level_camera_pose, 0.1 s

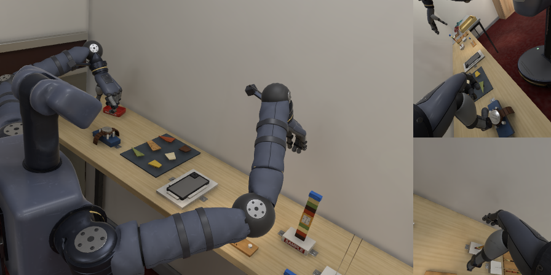R 309 570 989, 0 100 0, 77 0 63, 96, tips 15 -12 123, 21 106 124, 4 106 125, -13 107 122, -28 104 102. L -264 703 1331, 0 100 0, -77 0 64, 30, tips 16 -16 107, 16 -78 108, 6 -43 74, -10 -40 66, -21 -39 59. Camera 855, 8 49 87, 99 -16 0
R577642497500600500577500563096t500500500i500500500m500500500r500500500l500500500 L434676583500600500423500564030t500500500i500500500m500500500r500500500l500500500

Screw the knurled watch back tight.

done
